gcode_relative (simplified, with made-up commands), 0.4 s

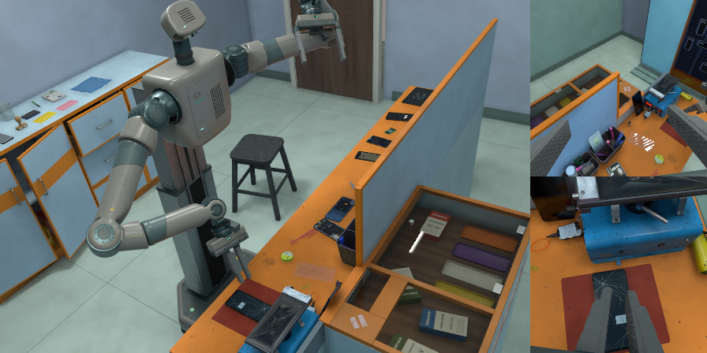R 474 -353 936, 42 -13 -90, -31 -95 -1, 19. L 494 212 1476, 53 -60 -61, -67 -73 13, 128. Camera 1283 -1151 2140, -52 63 -58, 82 56 -12

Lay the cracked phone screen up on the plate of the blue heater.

T1 G91 G1 X-0.2 Y0.7 Z-50.8 A0.0 B0.1 C9.6 S99.0
